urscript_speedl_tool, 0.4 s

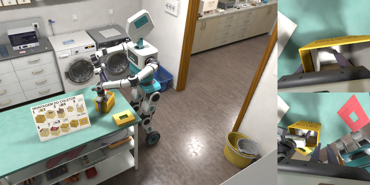R -300 1135 1627, 35 93 -13, 34 1 94, 26. L -327 1323 1465, 0 100 0, 33 0 94, 84. Base. Camera 1348, 0 61 79, 100 -1 0

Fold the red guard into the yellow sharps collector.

speedl(in_tool([0.000, 0.000, 0.000, 0.00, 0.00, 0.00]), a=5) # right
rq_move(204) # right
speedl(in_tool([0.001, 0.001, -0.155, 0.00, 0.00, 0.00]), a=5) # left
rq_move(87) # left
set_base([0.000, 0.000, 0.000])
